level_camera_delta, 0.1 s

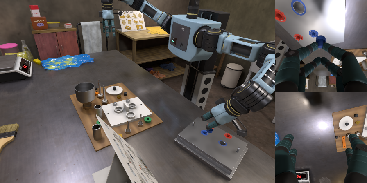R -173 244 1085, 0 100 0, 34 0 -94, 112, tips 19 -66 131, 19 66 131, -19 66 131, -19 -66 131. L 297 442 493, -19 87 45, -90 2 -43, 5, tips 18 9 131, 19 -12 131, -19 -5 130, -19 5 130. Base. Camera 578, 2 53 85, 100 -4 0

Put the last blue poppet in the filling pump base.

R500500500500500500500 L550518488500497498495t500485493i500525487m500520488r500480488
